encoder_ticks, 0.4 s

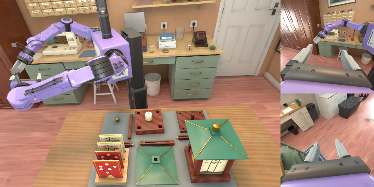R joints 117 49 67 104 64 39 30, 646 -129 225, 73 41 -55, 48 -88 -1, 52. L joints 143 56 26 91 54 -88 87, 515 205 318, 0 -100 -6, -97 1 -24, 94. Torso joints 740. Base. Camera 266 1093 733, -28 -74 -61, -92 40 -7
3381,2610,2806,3231,2777,2495,2390,52,3677,2685,2340,3088,2661,1052,3034,94,740,0,0,2048

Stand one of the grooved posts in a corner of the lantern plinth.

3381,2611,2807,3230,2787,2492,2379,52,3680,2688,2338,3091,2659,1052,3034,94,740,0,0,2159
